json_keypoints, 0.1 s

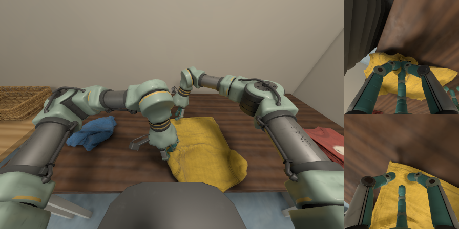R 617 -14 864, 0 28 -96, -3 -96 -28, 31, tips 0 -24 147, 19 13 147, -20 12 147. L 345 21 912, 0 -9 -100, 50 86 -8, 1, tips 0 6 147, 6 -6 148, -9 -5 142. Base. Head 0 40. Camera 112 0 1299, 76 0 -65, 0 -100 0
{"right": {"points": [616.3, -47.1, 979.1, 617.3, 10.6, 870.9, 615.9, -37.9, 856.8], "thumb": [0.0, -24.0, 146.9], "index": [18.6, 13.1, 147.0], "middle": [-19.6, 12.3, 147.3]}, "left": {"points": [345.3, 31.4, 1031.5, 350.4, 30.0, 911.1, 340.0, 11.9, 912.7], "thumb": [0.0, 6.1, 147.1], "index": [6.3, -6.4, 147.6], "middle": [-8.9, -5.1, 141.8]}, "base": [0.0, 0.0, 0.000], "head": [0.000, 0.699]}

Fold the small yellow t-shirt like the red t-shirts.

{"right": {"points": [614.4, -33.3, 977.7, 618.3, 33.2, 870.7, 612.1, -41.1, 851.9], "thumb": [0.0, -36.0, 146.9], "index": [30.6, 18.7, 146.4], "middle": [-31.9, 19.3, 146.9]}, "left": {"points": [346.5, 31.5, 1029.3, 361.3, 46.9, 907.5, 331.4, -5.0, 912.0], "thumb": [0.0, -25.7, 122.2], "index": [-32.8, 19.0, 107.3], "middle": [18.1, 10.7, 119.1]}}
